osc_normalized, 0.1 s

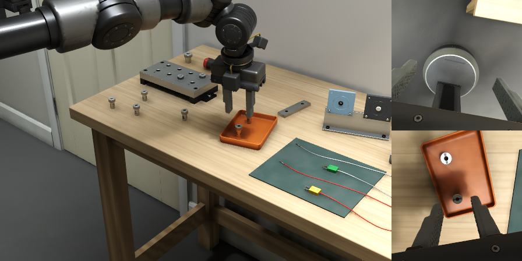R 729 -409 77, 12 4 -99, 30 -96 0, 41. L 456 47 214, 0 0 -100, 0 -100 0, 110. Camera -102 -1106 669, 60 61 -51, 70 -71 -2

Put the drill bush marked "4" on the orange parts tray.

[-0.055, 0.015, 0.086, 0.000, 0.000, 0.000, -0.27, 0.000, 0.000, 0.000, 0.000, 0.000, 0.000, -1.00]
